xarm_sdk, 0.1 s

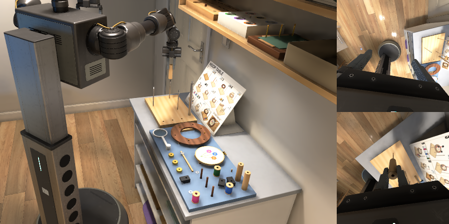R 680 -157 238, 0 0 -100, 52 -85 0, 22. L 420 222 498, 0 0 -100, 42 -91 0, 110. Base. Camera -809 -1057 930, 74 45 -50, 54 -84 5
right.set_servo_cartesian([680.2, -157.3, 238.0, -179.9, -0.2, 31.5])
right.set_gripper_position(167)
left.set_servo_cartesian([420.2, 222.2, 498.4, 179.9, 0.0, 25.0])
left.set_gripper_position(850)
base.move(0.0, 0.0, 0.0)

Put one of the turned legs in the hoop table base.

right.set_servo_cartesian([680.9, -158.1, 233.8, -179.9, -0.2, 31.5])
right.set_gripper_position(0)
left.set_servo_cartesian([420.1, 221.9, 498.5, 180.0, 0.0, 25.0])
base.move(0.1, 0.0, 0.0)
